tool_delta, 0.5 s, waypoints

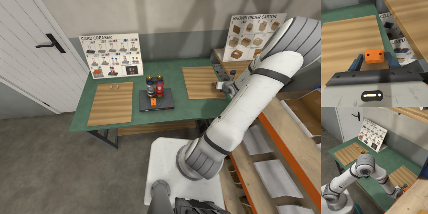R 443 606 583, 4 64 76, 100 0 -5, 69. Base. Camera 646, 0 85 53, 100 0 0

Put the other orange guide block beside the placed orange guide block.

R494500504500500500458 B500500500
